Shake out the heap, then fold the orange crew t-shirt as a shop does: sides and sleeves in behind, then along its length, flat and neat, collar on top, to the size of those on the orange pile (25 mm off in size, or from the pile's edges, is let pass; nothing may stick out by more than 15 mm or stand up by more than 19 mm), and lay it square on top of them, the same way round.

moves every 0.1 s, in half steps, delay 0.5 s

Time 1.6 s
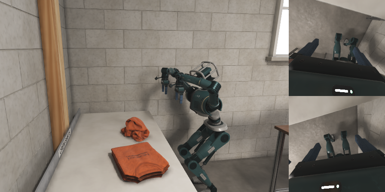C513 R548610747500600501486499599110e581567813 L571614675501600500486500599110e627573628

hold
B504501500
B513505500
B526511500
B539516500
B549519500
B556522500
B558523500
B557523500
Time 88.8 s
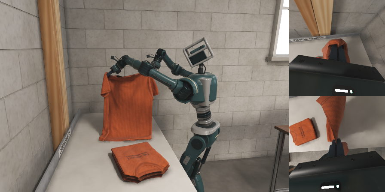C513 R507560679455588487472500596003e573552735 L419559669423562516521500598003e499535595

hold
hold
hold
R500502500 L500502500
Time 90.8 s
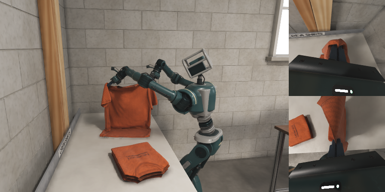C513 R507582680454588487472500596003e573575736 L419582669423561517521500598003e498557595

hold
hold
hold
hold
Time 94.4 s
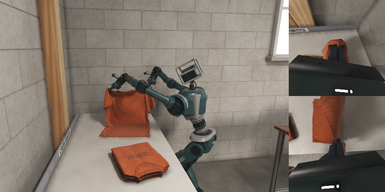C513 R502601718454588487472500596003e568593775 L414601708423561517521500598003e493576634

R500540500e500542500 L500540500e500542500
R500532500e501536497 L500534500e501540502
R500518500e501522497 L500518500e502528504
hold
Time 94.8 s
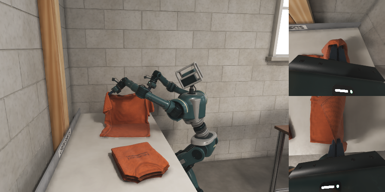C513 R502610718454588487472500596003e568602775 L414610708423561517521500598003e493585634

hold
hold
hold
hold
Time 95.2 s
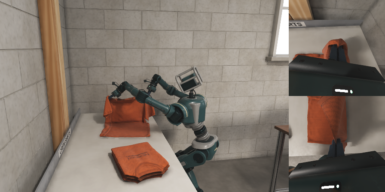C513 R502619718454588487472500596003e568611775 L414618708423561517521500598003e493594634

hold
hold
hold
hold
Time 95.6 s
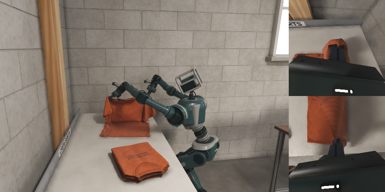C513 R502619718454588487472500596003e568612774 L414618708423561517521500598003e493595635

hold
hold
hold
hold
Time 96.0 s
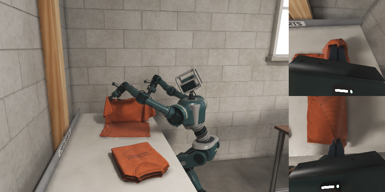C513 R502619718454588487472500596003e568612774 L414619708423561517521500598003e493595635

hold
hold
hold
hold
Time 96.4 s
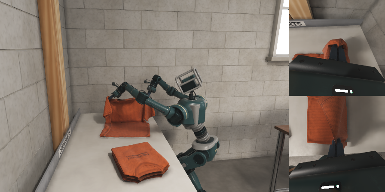C513 R502619718454588487472500596003e568612774 L414619708423561517521500598003e493595635

hold
hold
hold
hold
hold
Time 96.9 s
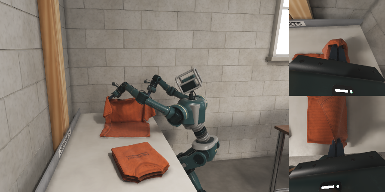C513 R502619718454588487472500596003e568612774 L414619708423561517521500598003e493595635

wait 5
B502500497
B512497484
B526493467
B536490455
B536491455
R502500499 B527493466
hold
hold
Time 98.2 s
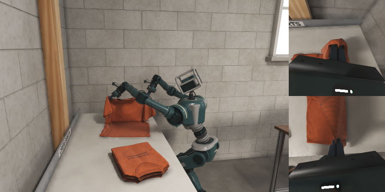C513 R502619721454588488474500597003e568612776 L413618712423561518523500597003e491595638

hold
hold
hold
hold
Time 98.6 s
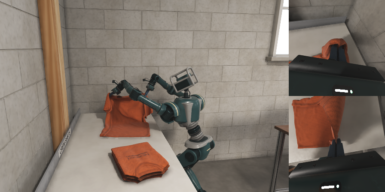C513 R499620746453588493486500599003e572612792 L410619748426562527534500594003e478595664

hold
hold
hold
R500502500 L500502500
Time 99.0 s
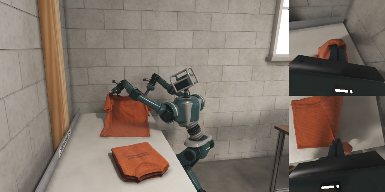C513 R499620746453588493486500599003e572612792 L410619748426561527535500594003e478595664

R500514500e500514500 L500514500e500514500
R500530500e500532500 L500530500e500532500
R500546500e500544500 L500546500e500544500
R500552500e501550502 L500552500e499546498
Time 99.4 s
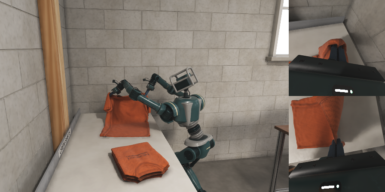C513 R499620746453588493486500599003e572612792 L410619748426561527535500594003e478595664

R500552500e501548502 L500550500e499546498
R500546500e500546500 L500546500e499546498
R500536500e499540498 L500538500e501542502
R500522500e500528496 L500522500e501532502
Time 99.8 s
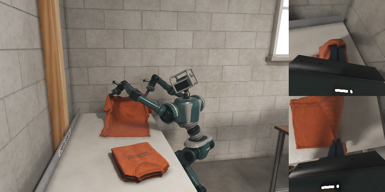C513 R499623746453588493486500599003e572615792 L410622748426561527535500594003e478598664

hold
hold
hold
hold
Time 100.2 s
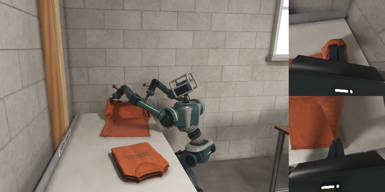C513 R499634746453588493486500599003e572626792 L410633748426561527535500594003e478608664

hold
R501522502500502496500 L500524500498500496500
R500544504502502490500 L498546501498500492500
R499556507503502487500 L497558504496500488500
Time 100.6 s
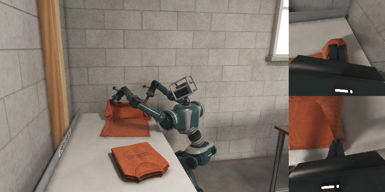C513 R499636746453588493486500599003e572629792 L410635748426561527535500594003e478612664

R501554506503502487500 L499554503496500488500
R501552506501502488500 L499552503495500491500
R500552504500502487500 L499554503495500491500
R500554504502504486500 L499556503496500488500
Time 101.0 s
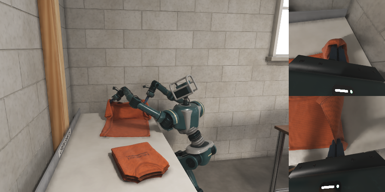C513 R499638746454589494487500599003e572630792 L410637748426562527535500594003e478613664

R500550504501504488500 L499550503497500490500
R500530504501502493500 L500530500
L500512500499500498500
R500500500 L500500500
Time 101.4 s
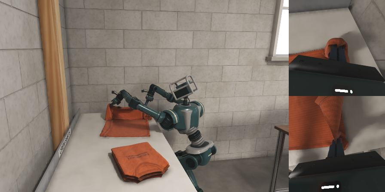C513 R499649747462592495488500599003e571635793 L410649748431568525534500594003e476616666

hold
hold
hold
R501500497
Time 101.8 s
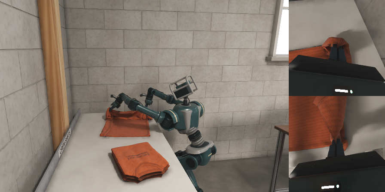C513 R499659748470595497490500599003e570639792 L410659749436573523534500594003e475619667

L501500497
hold
hold
hold
hold
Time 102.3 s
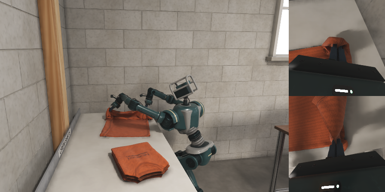C513 R499659748470595497490500599003e570639792 L410659749436573523534500594003e475619668

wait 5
B501499500
B508494500
B519485500
B530477500
B537472500
B540470500
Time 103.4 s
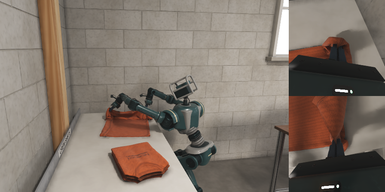C513 R499659748470595497490500599003e569639792 L410659748436573523534500594003e475619667

B539471501
B533475501
B524481500
B513490500
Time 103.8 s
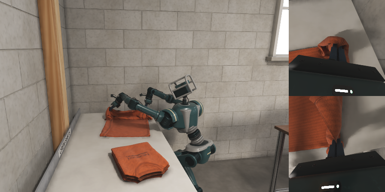C513 R498659757470595497490500599003e568639801 L409659757436573523534500594003e474619676

hold
hold
hold
hold
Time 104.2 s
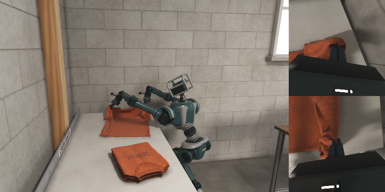C513 R495659777470595496490500599003e565639821 L406659777436573523534500594003e471619696

hold
hold
hold
hold
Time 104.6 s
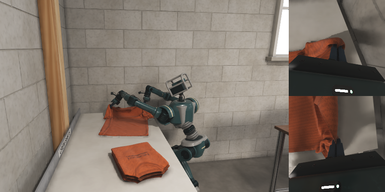C513 R495659781470595497490500599003e565639825 L405659781436573523534500594003e471619700

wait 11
R499518507496500497500 L499516507500504500500
R500536513493500495500 L499534516499508498500
R500544518492502493500 L498544521499508498500
R499544516492502493500 L498542521500508500500
R499542516492500493500 L499542521500508500500
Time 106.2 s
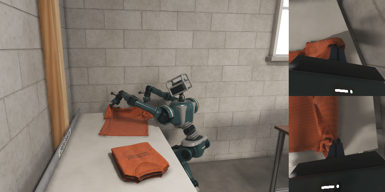C513 R495659781470595497490500599003e565639825 L405659781436573523534500594003e471619700

R500542518490500494500 L499542521499510498500
R500542518489502492500 L499540521499510498500
R500544518488502490500 L499538521500508500500
R499544516488502490500 L500538522501506502500
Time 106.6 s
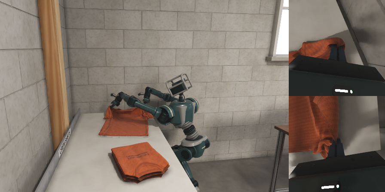C513 R495665783473596493490504599003e566643827 L405665784438574525537500593003e470621701

R501540515487502491500 L499534521500506500500e502506517
R501524511 L500522513e505498513
L500506504500502500500
hold
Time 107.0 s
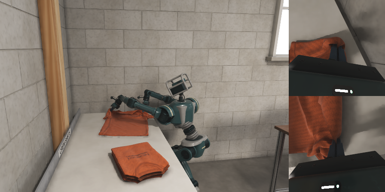C513 R495674787478597486491512599003e567650829 L405673788440575529543500590003e469625704

hold
hold
R500508500502500499530 L500502500500500500530
hold
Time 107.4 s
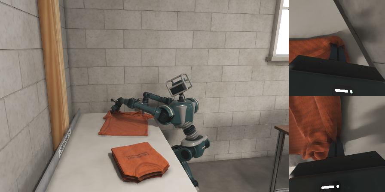C513 R495681789483596478493521598003e569655830 L405680792441574531547500588003e469626708

L498502501
hold
hold
R500512504
hold
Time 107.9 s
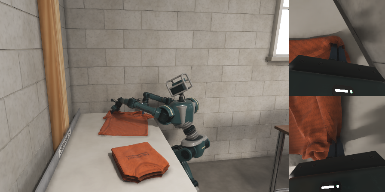C513 R495681789483596478493521598003e569655830 L405680792441574531547500588005e469626708

hold
hold
hold
hold
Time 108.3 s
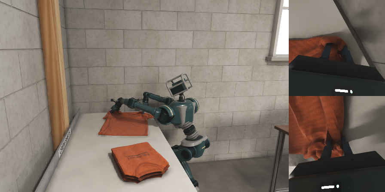C513 R495680789483596479493520598032e568655830 L405680792441574531547500588033e469626708

L499504503
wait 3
R500510504501500497504 L500500500500500500503
R499496512505502497500 L501484502
R497478517511502499505 L504468503500500500505
R497462520514502502500 L505456506
R499454516514502502500 L508452503500500500503
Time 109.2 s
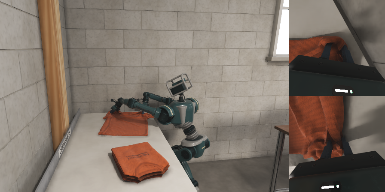C513 R495680789483596479493520598032e568655830 L405680792441574531547500588033e469626708

R498454505510502502500 L513454491498500496500
R500452491506502504505 L520450478496500493503
R501450484505502504500 L524450472495500491500
R502450481505500504503e495462489 L524450472495500491500
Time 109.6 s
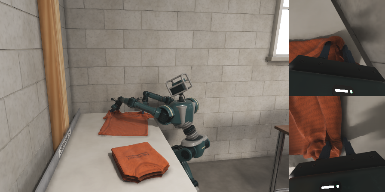C513 R494677792483597484494515599039e568652829 L405676792441574531547500588039e470625708

R500452482505500504500e500452491 L524450472495500491500
R502452481505502504500e502446490 L524450472495500491505
R503452483504502503500e500452487 L524450472495500491500
R501450484505500504505 L524450472495500491503
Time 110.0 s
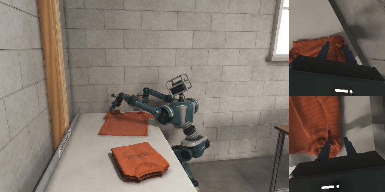C513 R494667792481598491495508600044e567645828 L409665790443577530547500588045e471620706

R501450484505500504500 L524448472495500491500
R502450481505500504503e500460482 L524448472494500492503
R502452481505502504500e503458483 L524450472494500492500
R501456484e504458482 L524454477496500493500
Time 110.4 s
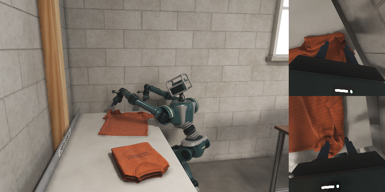C513 R495657789478597495496505600047e566636826 L414655784448581528547500588050e473615701

R500472491501500502500e503472487 L515470486497500495500
hold
R500500500 L500500500
hold
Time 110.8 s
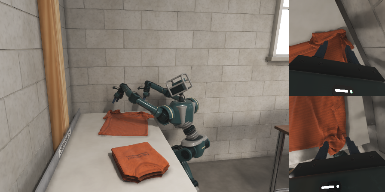C513 R495646785475597498496501600055e566628822 L419644778453585525547500588056e475611697

hold
hold
R498498501 L500498500
R500488500e500486500 L500488500e497490499
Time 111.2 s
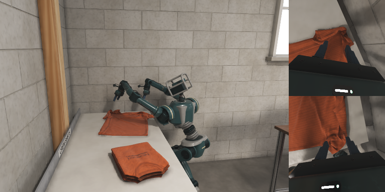C513 R495641783474597499497500600055e566622820 L422638775456587523547500588056e476608696

R500474500e501472502 L500474500e497476499
R500460500e501460502 L500462500e499462498
R500452500e499454498 L500452500e503454501
R500444500e500450496 L500444500e504450503
R500446500e500452496 L500446500e504452503
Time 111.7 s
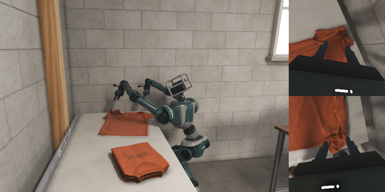C513 R495641783474597499497500600055e566622820 L422638775456587523547500588056e476608696

R500454500e499456498 L500454500e501456502
R500460500e500458500 L500460500e500460500
R500464500e501460502 L500464500e499462498
R500462500e501460502 L500464500e499460498
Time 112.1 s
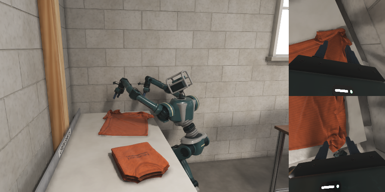C513 R495633783474597499497500600055e566614819 L422630775456587523547500588056e476601696

R500460500e500460500 L498460501e499458498
R500458500e500458500 L500458500e500458500
R500458500e500458500 L500458500e500458500
R500458500e500458500 L500458500e500458500
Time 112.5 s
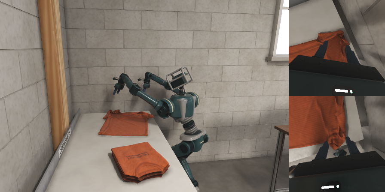C513 R495623783474597499497500600055e566604819 L422620775456587523547500588056e477591697

R500462500e499460503 L500462500e499460498
R500474500e501468506 L500474500e497466495
L500488500
R500498500
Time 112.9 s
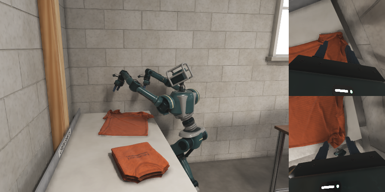C513 R495614783474597499497500600055e566595819 L422611775456587523547500588056e476583697

hold
hold
R500498500
hold
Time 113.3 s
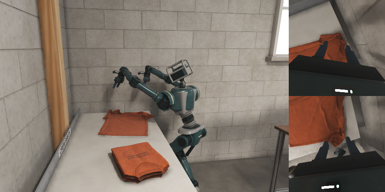C513 R495607783474597499497500600055e566587819 L422604775456587523547500588056e476574696

L499498498
L495494491501500502500
L490488480500500504500e505490484
L485482470497500508500e510484479
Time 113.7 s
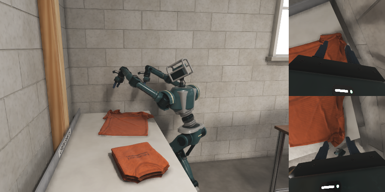C513 R495607783474597499497500600055e567587820 L422604775456587523547500588056e476574696

L480474461497500511500e512482471
L476472449497500513500e515480463
L472468436497500513500e519478454
L470466423497500513500e523480448
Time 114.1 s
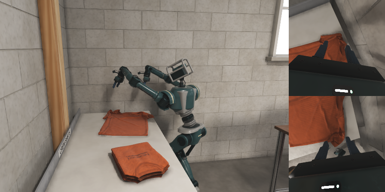C513 R495606783474597499497500600055e567587820 L421603774455586524547500588056e476574696

L468468415496498513500e525480444
L470472405496498513500e528484436
L471476400497498513500e530488431
L474484392498500510500e532494427
